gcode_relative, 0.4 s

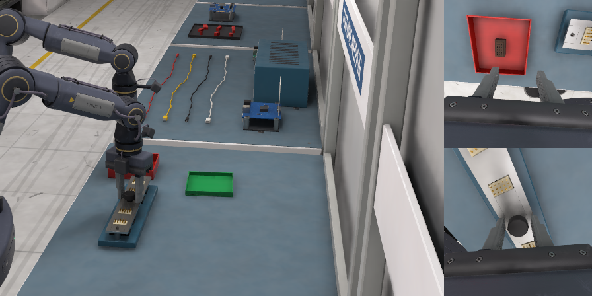R 484 -27 62, 0 0 -100, 86 -52 0, 41. L 478 230 127, 0 0 -100, -21 -98 0, 60. Camera 470 -1727 886, 13 92 -38, 99 -13 3

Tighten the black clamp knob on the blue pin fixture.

T1 G91 G1 X0.2 Y0.1 Z0.2 A-0.2 B-0.3 C44.0 S40.6
